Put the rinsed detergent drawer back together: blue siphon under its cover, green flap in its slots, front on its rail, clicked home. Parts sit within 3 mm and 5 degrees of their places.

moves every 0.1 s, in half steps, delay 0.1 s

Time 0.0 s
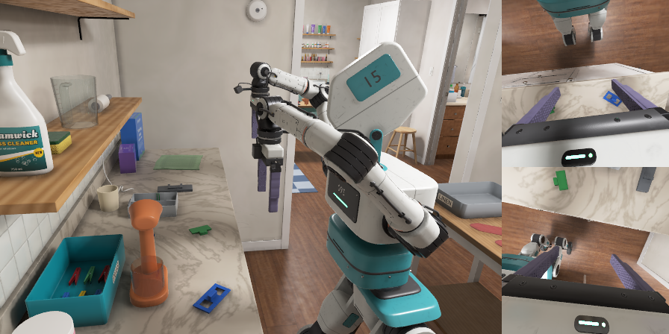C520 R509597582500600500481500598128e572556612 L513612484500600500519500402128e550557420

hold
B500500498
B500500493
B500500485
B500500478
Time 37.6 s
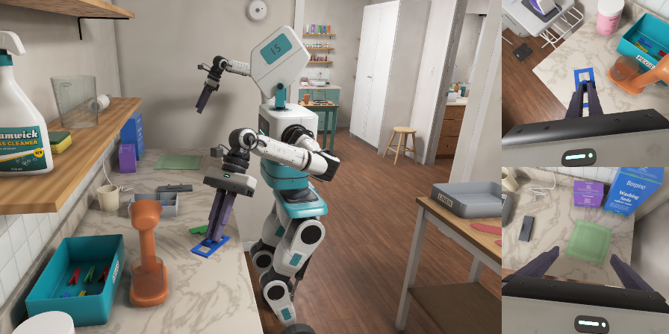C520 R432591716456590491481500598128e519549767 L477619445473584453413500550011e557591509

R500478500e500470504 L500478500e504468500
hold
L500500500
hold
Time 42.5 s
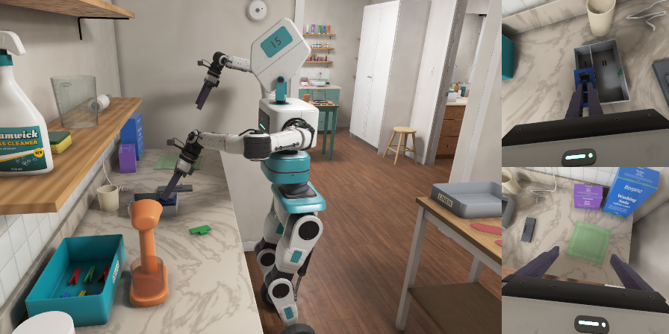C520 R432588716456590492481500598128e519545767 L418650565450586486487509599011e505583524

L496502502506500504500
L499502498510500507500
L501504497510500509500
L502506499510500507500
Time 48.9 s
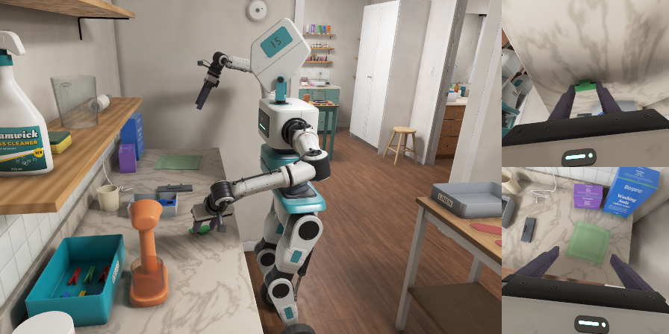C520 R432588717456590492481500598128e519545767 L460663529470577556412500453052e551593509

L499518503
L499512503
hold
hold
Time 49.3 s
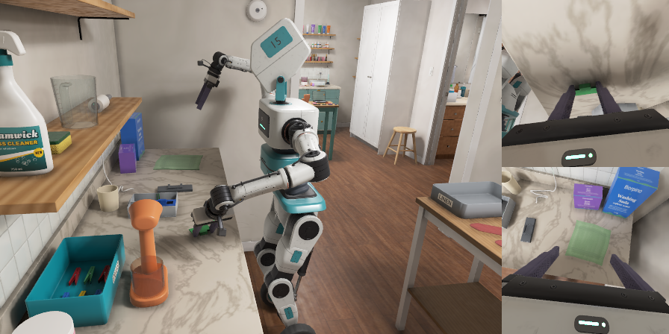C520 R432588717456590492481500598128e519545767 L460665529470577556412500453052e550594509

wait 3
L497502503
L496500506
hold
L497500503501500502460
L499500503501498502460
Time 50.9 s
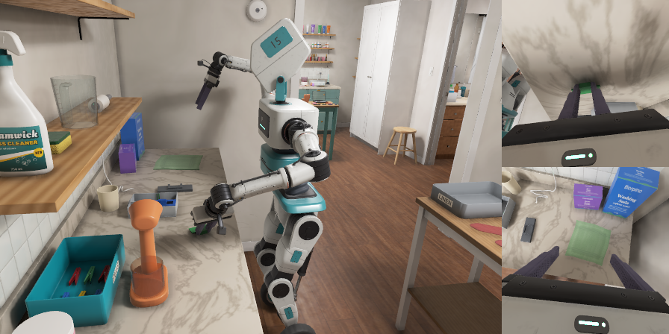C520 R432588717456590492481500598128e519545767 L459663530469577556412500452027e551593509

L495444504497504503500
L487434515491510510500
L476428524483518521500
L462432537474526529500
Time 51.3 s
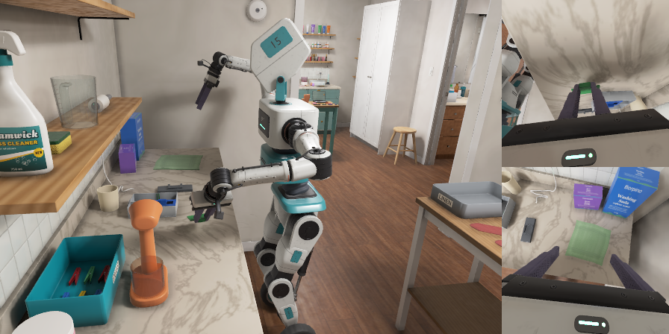C520 R432588717456590492481500598128e519545767 L456649533467578553409489460027e553591509

Re500500500 L452442545466534537500e491486500
L446448550461538539500e482486499
L443452554457538541500e475486502
L443458554455540537500
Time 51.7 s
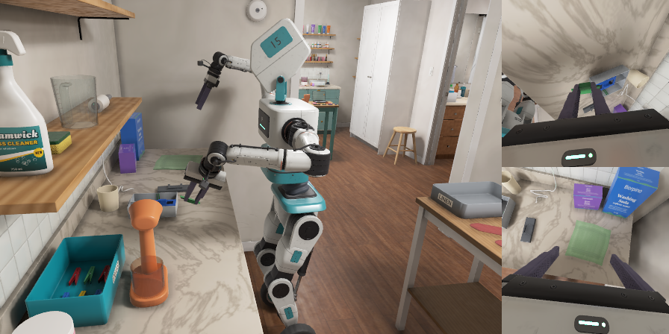C520 R432588717456590492481500598128e519545767 L445637544457581540411455494027e549589509

L445462553452540535500
L443472554451540533500
L443478554450540531500
L445484553447540528500
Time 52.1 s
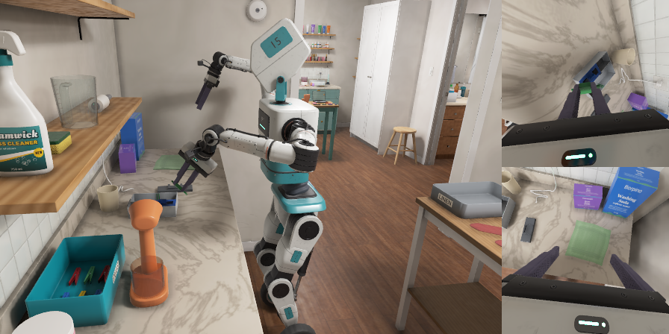C520 R432588717456590492481500598128e519545767 L433631556446580525430441539027e538586510

L445492553445540524500
L444500551444540521500
L444504551443538519500
L445510553442538517500e418476537
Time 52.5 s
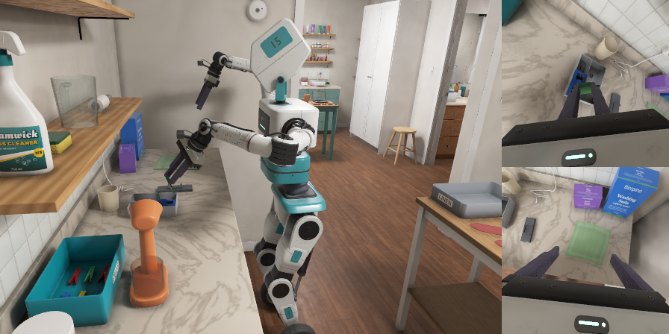C520 R432588717456590492481500598128e519545767 L421630567438578508457457580027e521582515

L447514552443536514500e418476543
L452520545448532510500e424488545
L460528538455526507500
L472532526468518506500
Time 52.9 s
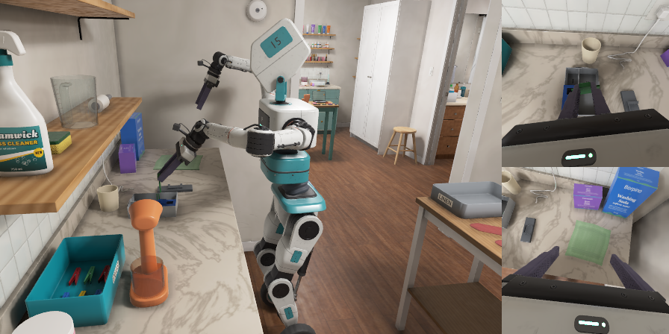C520 R432588717456590492481500598128e519545767 L410635578432573494482491598027e505579525

L483530516480512504500
L492522508492506501500
L499518503
hold
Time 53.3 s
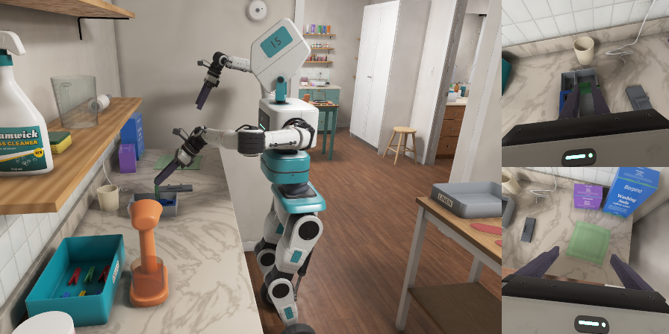C520 R432588717456590492481500598128e519545767 L408640580430571491488500599027e501581527

hold
hold
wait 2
L500508500493500499500
L499516503486500498500
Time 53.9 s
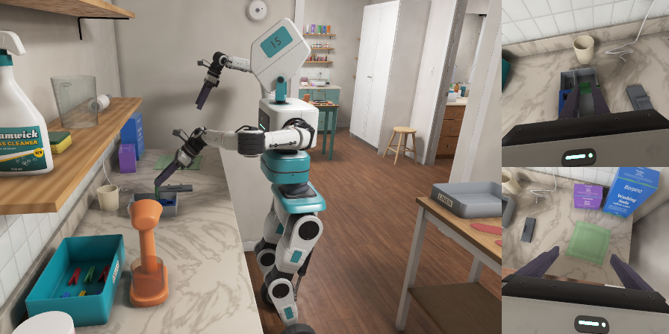C520 R432588717456590492481500598128e519545767 L408640580430571491488500599027e500581528

L497516503488500499500
L499512503493500499500
L499508503
L497504503
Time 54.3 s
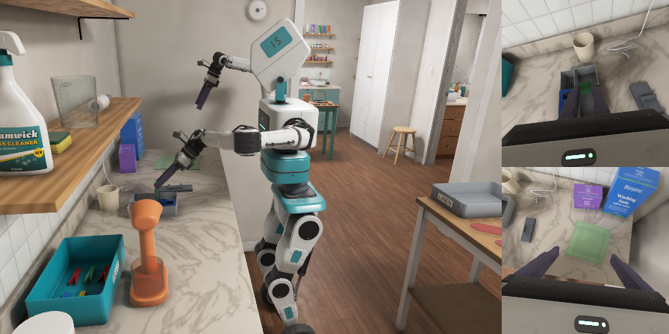C520 R432588717456590492481500598128e519545767 L408643581431571486488508599027e497581531

L496504502505500502500
L499504498512500501500
L502508495512500501500
L502512495507500501500
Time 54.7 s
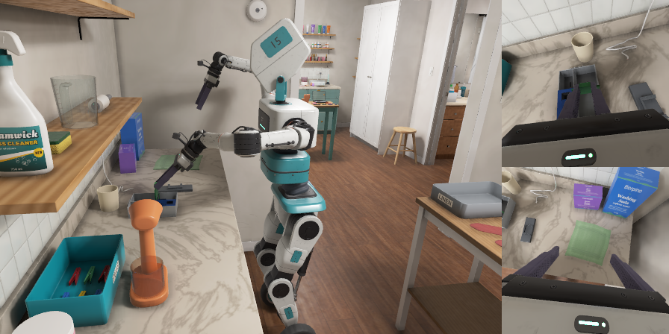C520 R432588717456590492481500598128e519545767 L407644581430571489488503599027e499583529

hold
L500504500
hold
hold
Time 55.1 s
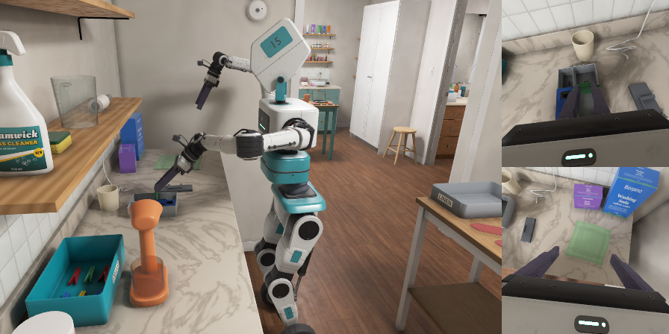C520 R432588717456590492481500598128e519545767 L407646580430571491488501599027e500584528

L500512500
L500524500
L500532500
L500532500
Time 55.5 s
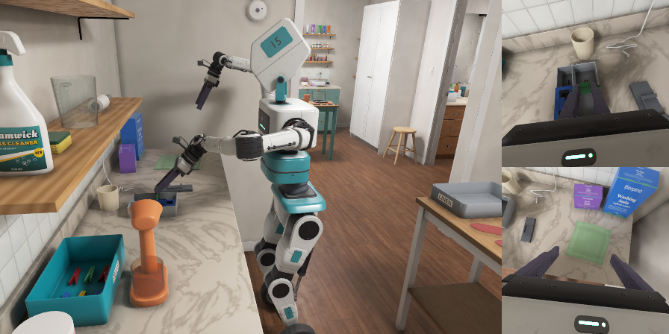C520 R432588717456590492481500598128e519545767 L407649580430571491488501599027e499586528

L500526500
L500516500
L500508500
L500502500502500499510
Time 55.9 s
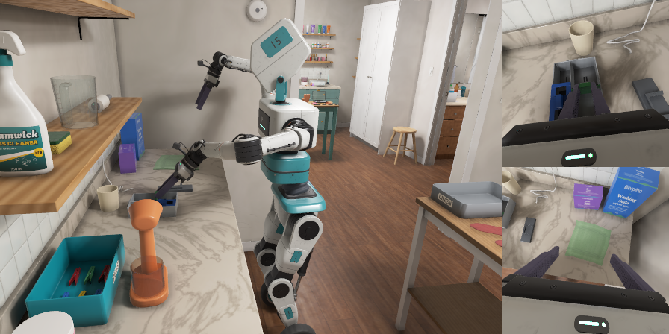C520 R432588717456590492481500598128e519545767 L407654580430571491488501599027e499588529

hold
L499500498500500500500
L500500500
hold
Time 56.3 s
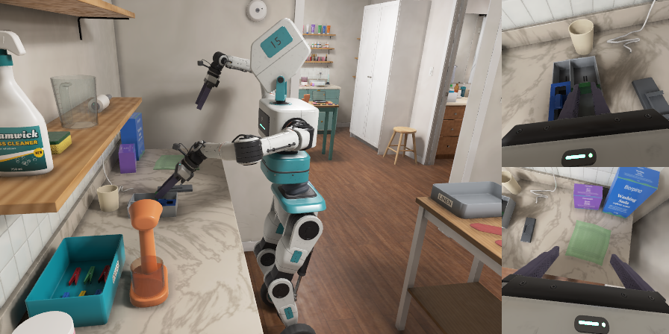C520 R432588717456590492481500598128e519545767 L407655580430571491488500599037e499588528

hold
hold
hold
hold
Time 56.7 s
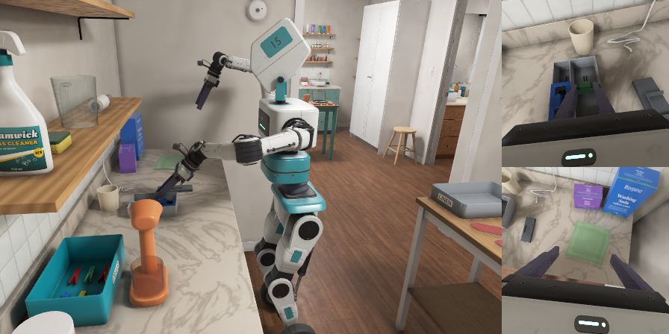C520 R432588717456590492481500598128e519545767 L407655580430571491488500599037e499588528

L500490500
L500480500
L502468505501500497500
L507458515501500493540
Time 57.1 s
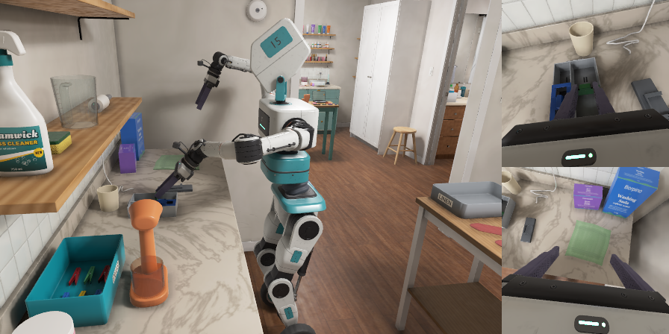C520 R432588717456590492481500598128e519545767 L408652580431571491488500599037e499586528

L513456534502498486540
L524464553504496474540
L533482579507498462540e453460556
L541498598508498455540
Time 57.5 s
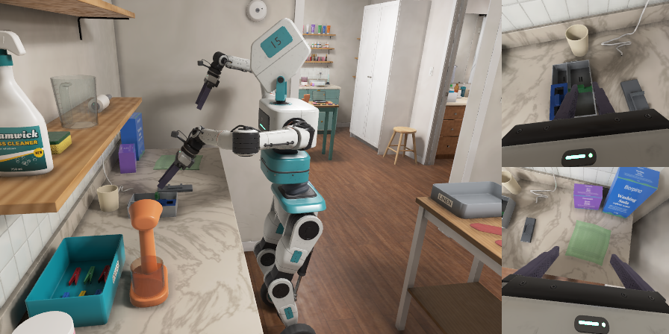C520 R432588716456590492481500598128e519545767 L412643589442581492486500599045e493578536

L547510606508496450528
L550518607510496448500
L548524603508496450500
L543530592507496457500
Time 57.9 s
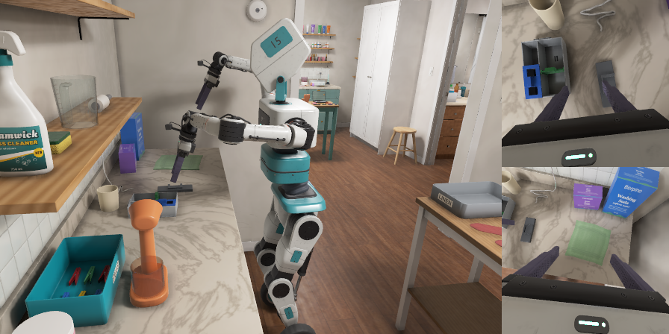C520 R432588717456590492481500598128e519545767 L422646612476597497483499599084e480578556

L534536572507496466500
L524542549505498476500
L512542527503500488500e489520529
L505538511
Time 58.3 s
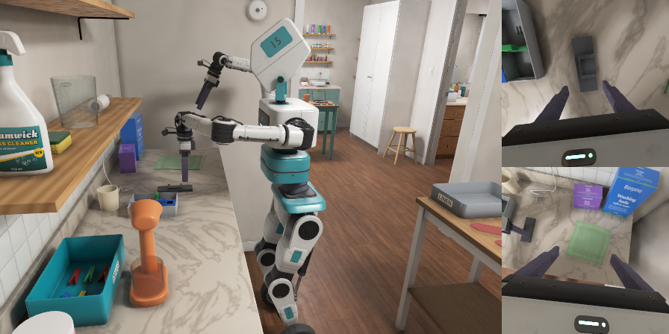C520 R432588717456590492481500598128e519545767 L429654626499600500481500598084e475584568

L501526502
L499516498
hold
hold
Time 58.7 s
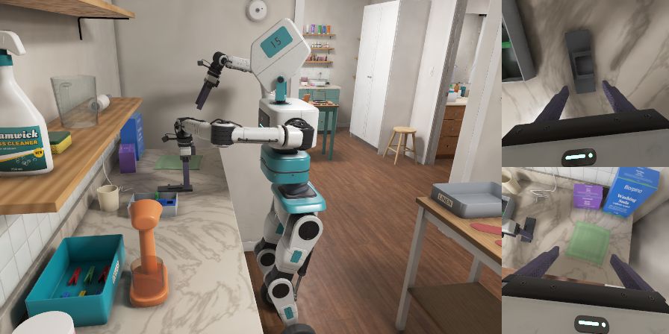C520 R432588717456590492481500598128e519545767 L429659627500600500481500598084e475586568

hold
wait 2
L500506500
L500514500
L502522499499500498500
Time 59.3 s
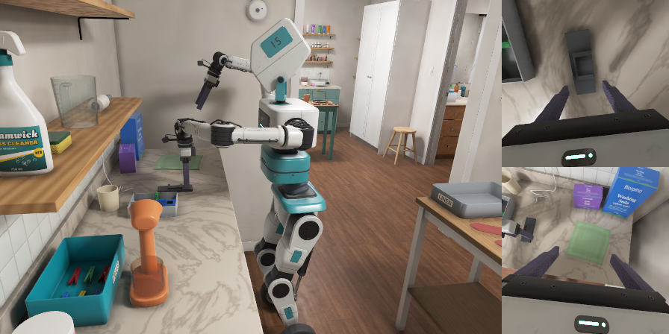C520 R432588717456590492481500598128e519545767 L429660627500600500481500598084e475586567

L502526499
L500524500
L500522500
L500516500
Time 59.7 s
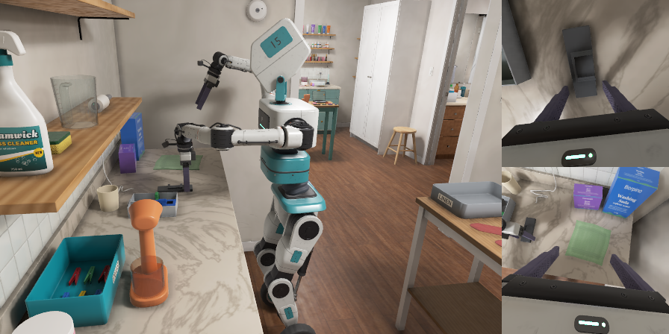C520 R432588717456590492481500598128e519545767 L429666627500600500481500598084e475589568

L500510500
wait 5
L500500500500500500460
L500500500500500500460
L500500500500500500460
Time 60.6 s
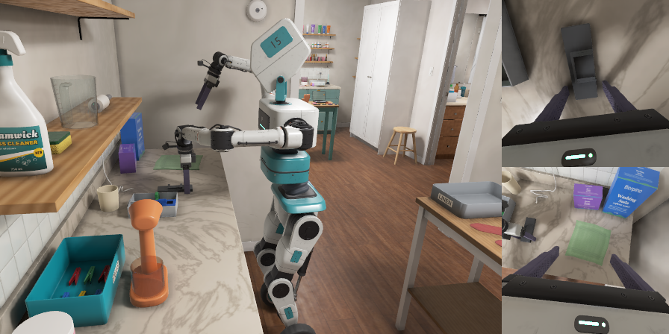C520 R432588717456590492481500598128e519545767 L429667627500600500481500598084e475590568

hold
L500500500500500500460
L500500500500500500460
L500500500500500500490
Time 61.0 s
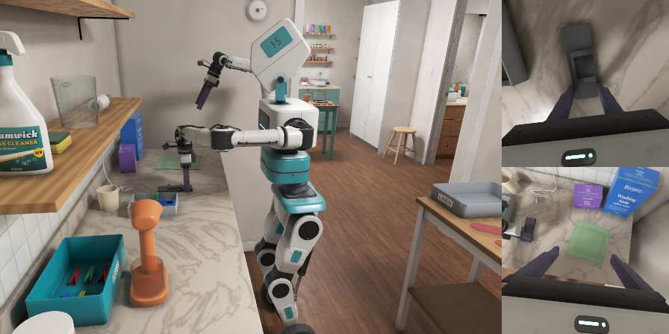C520 R432588717456590492481500598128e519545767 L429667627500600500481500598055e475590568

L500500500500500500490
L500496500500500500490
L500486500
R500502500497502499460 L498470501500498500500
R501504497493508499460 L500452500500496500500
R501506493481518497460 L501442502500488500500e505464496
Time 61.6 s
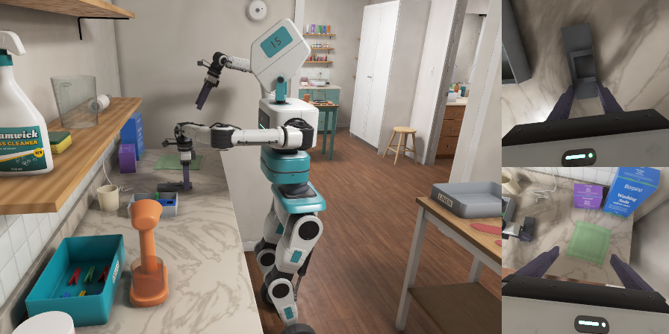C520 R432589716456590490484503599128e519546768 L429661627500600500480500598055e475587568

R501510488469528494500 L500440504501474502500
R502516486460538489500 L500448509503460501500
R501520482452546486460 L498462514505444502500
R502522479449550483460 L498474514505434502500
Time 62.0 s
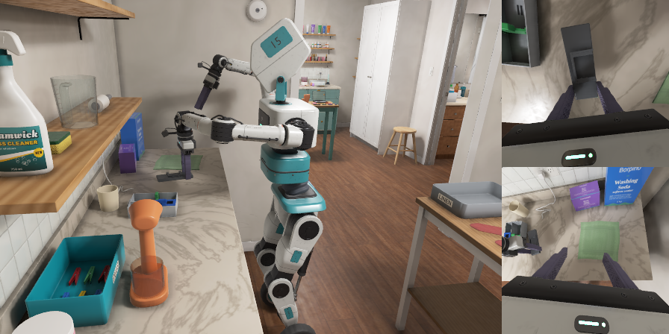C520 R432592713458588476512531594069e520551771 L429650629499600502452498588055e475581568

R503522477449550479473 L498478516505430502500e502480504
R502520479450550476500 L498480516505428502500
R502520479449548474500e509532516 L498480516505428502500
R502520479449546470500 L498482516507428501500
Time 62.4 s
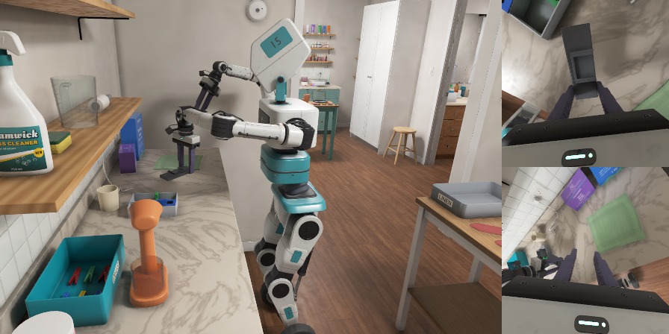C520 R433596708460582459551558564042e521559776 L429645632496600505414494550055e476577568

R502520479450546467500 L498482516509426500500
R502522479451544465500 L498482514509426500500e503484501
R504522481452542460500 L498482516508428499500e505478502
R503522481451540458500 L498482516510428498500
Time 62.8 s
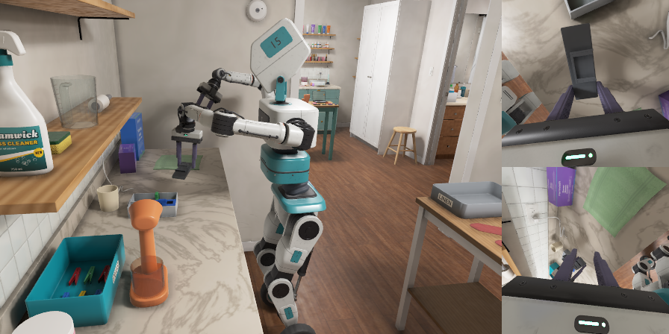C520 R433601704464573442581555519042e523565778 L429641636492599508400492496055e477574568

R503522481453538458500 L498482516510428498500
R503524481455536454500 L498484514510428498500
R503524481456534450500 L498484516512428497500
R503524481457532447500 L498484516514428496500e503484503
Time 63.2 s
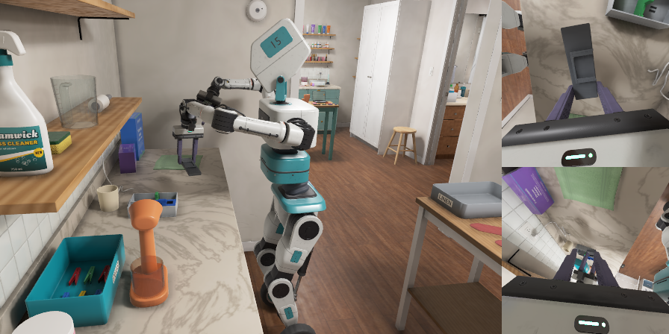C520 R434606700469561427595523479042e523568779 L428638639489599511417497444055e477572569

R503524483459530446500 L498486516513428494500e504482505
R503524483460528444500 L500486515513428494500e502484505
R503524483460524444500 L498486516513428494500e503486503
R503526483461522441500 L498488516515428493500e503488503
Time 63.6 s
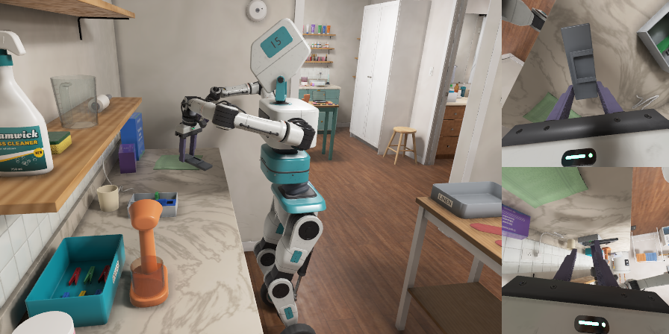C520 R434611696475547415587473459042e521571780 L428635643486598514458507409055e478568570

R503526483462520438500 L498488516515428493500e503488503
R505524482463516437500 L498488516516428493500e503486503
R503526483465514437500 L500488515516428493500
R503526481468510438500 L499490513516430493500
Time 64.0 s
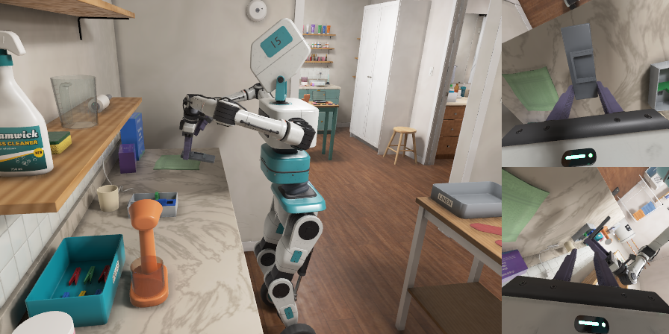C520 R435617692482531407557425465042e515577780 L428632646483597517512519403055e478565571

R502524479472508442500 L498488514518430492500
R502522471479506452500 L498490514517434490500
R500518461485504467500 L499492512516442491500e505484506
R496514456492502482500 L500494509513456494500e505486502
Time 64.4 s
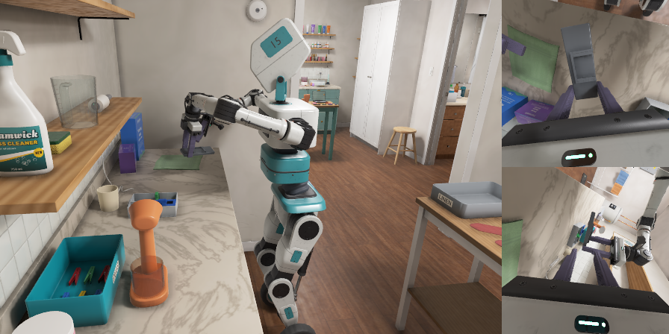C520 R435622686487519403524405478042e510587780 L427630649480596519558528423055e479563571

R496510456497500493500 L501494506507472497500
R496506462 L499496503504484498500
R496504476
R499502487
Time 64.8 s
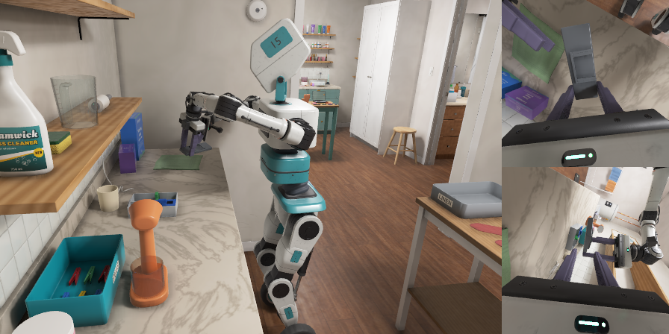C520 R434624678488518402521404480042e506595779 L427629650479596520569529433055e480562572

hold
hold
R500500500
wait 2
R498502490
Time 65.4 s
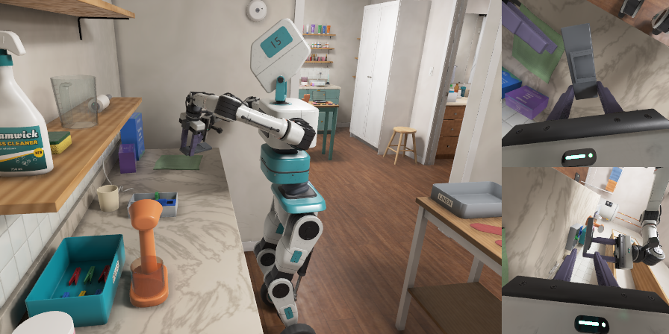C520 R434624677488518402521404479042e506596779 L427629650479596520568529433055e480562572

R497502479498500501500
R496504467
R495506460
R496506462
